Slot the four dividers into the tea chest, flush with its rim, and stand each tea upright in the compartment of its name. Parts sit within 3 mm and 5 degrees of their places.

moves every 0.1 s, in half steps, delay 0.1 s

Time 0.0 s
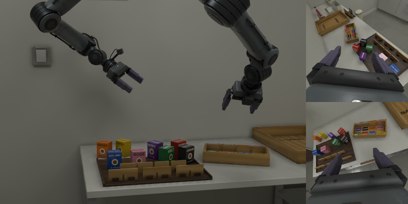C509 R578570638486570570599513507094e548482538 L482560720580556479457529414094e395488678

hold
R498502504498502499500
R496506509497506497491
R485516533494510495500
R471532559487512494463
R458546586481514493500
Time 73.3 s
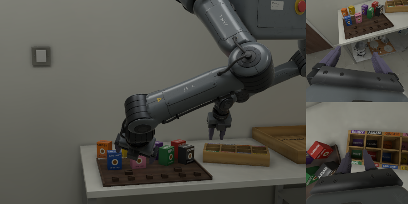C509 R566614707493585552599500514038e651528676 L487593567492556583595529490094e557520500

R421486475500464500500
R410492470500466500505
R404496469500468500500
R402498468500470500507
R402500468498470499500
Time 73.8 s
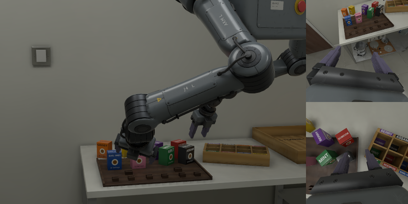C509 R545611700478585548591499542050e640529679 L487593567492556583595529490094e558520500

R402502468497468501507
R412504471499466502500e440502497
R426506475500466500506
R446508479500466500500
R462506487500466500500
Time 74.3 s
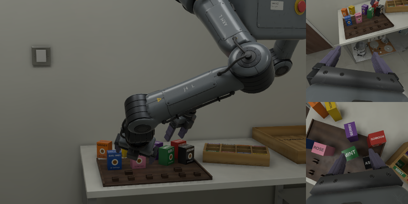C509 R520612692465586538573500568070e622530679 L487593567492556583595529490094e558520500

R479508493500472500500
R489510495497482501500
R497512497497492501500
R501508498500498500503
R500506500
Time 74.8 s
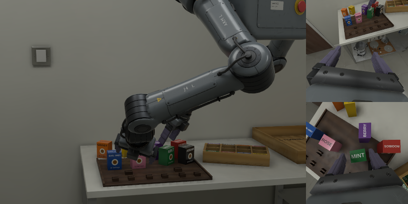C509 R514614690458586529557500582070e618527680 L487593567492556583595529490094e558520500

hold
hold
hold
hold
hold
R502520501
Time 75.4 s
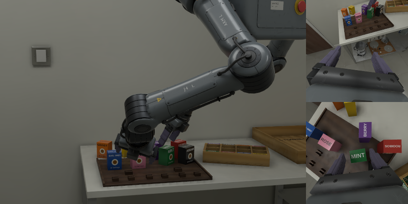C509 R514615690458586529557500582073e617528680 L487593567492556583595529490094e557520500

R504540500500500500492
R503542497
R500532500
R497516501
hold
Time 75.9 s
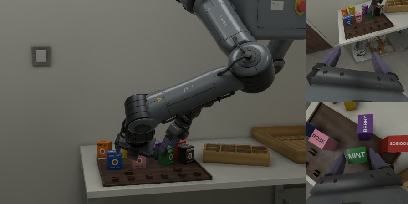C509 R515624690458586529557500582065e615529678 L487593567492556583595529490094e558520500

R500500500
R500500500500500500488
hold
hold
hold
R500476500500502500500
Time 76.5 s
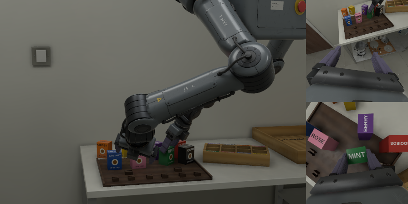C509 R515624690458586529557500582055e614529677 L487593567492556583595529490094e558520500

R502448501500504500500
R503424503500510500500
R503410503500516500500
R506402505500522500500
R513400506500528500500
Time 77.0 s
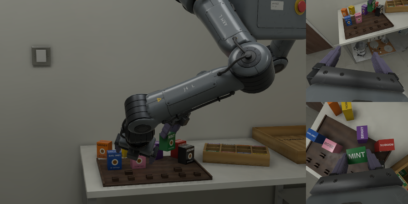C509 R516603691461586534567500575055e620527681 L487593567492556583595529490094e557520500

R520408509500532500500e513522477
R527422513500534500500
R537446515500536500500
R550468521501536498500
R573488529499534497500
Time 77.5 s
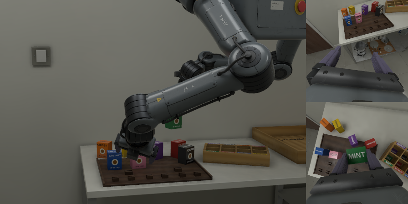C509 R523585694472585544585501553055e624533675 L487593567492556583595529490094e557520500

R592498536500532500500
R601504538500532500500
R600508537500532500500
R592518534500534500500
R586530533501536498500
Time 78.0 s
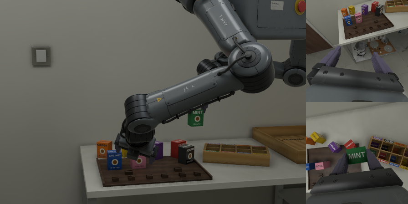C509 R548585703487586550597501524055e639538667 L487593567492556583595529490094e557520500

R573546527501536498500
R559560521500536500500
R543572516500534500500
R529576509500532500500
R515562505500524500500
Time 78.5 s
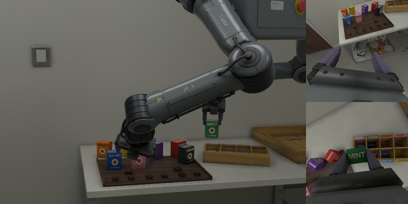C509 R565601709505586551600500491055e648535669 L487593567492556583595529490094e557520500

R506546501500514500500
R500526500500506500500
R500512500
hold
hold
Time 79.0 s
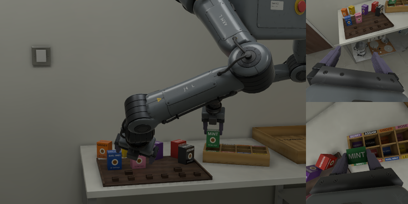C509 R567610710510586551598500481055e644534671 L487593567492556583595529490094e558520500

hold
R498514499
R499528497
R499534497
R498536499
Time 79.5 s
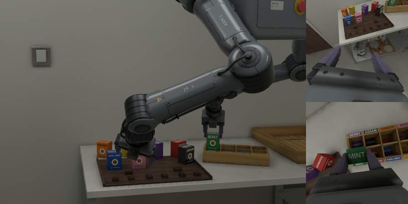C509 R567615709510586551598500481055e643533673 L487593567492556583595529490094e558520500

R498540499
R498538499
R501530498
R501520498500500500507
R500510500
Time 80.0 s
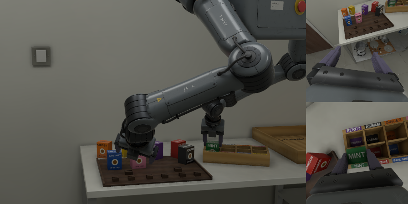C509 R567623709510586551598500481055e639533674 L487593567492556583595529490094e558520500

hold
hold
hold
hold
hold
hold
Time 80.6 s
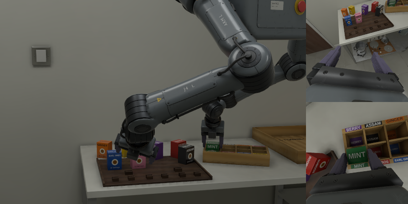C509 R566624709510586551598500481062e638533674 L487593567492556583595529490094e558520500

hold
R500476500
R500454500498498499500
R497452501500492500500
R489462499500484500500
R475472502500474500500
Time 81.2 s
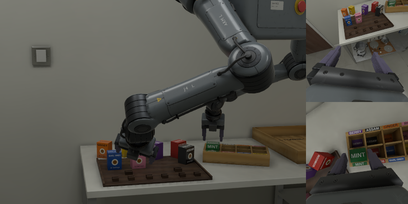C509 R566616709507586551599500486062e642533674 L487593567492556583595529490094e557520500

R457480502502468501500
R436486501502466501500
R418490502500466500500
R404492502500466500500
R397494503500468500500
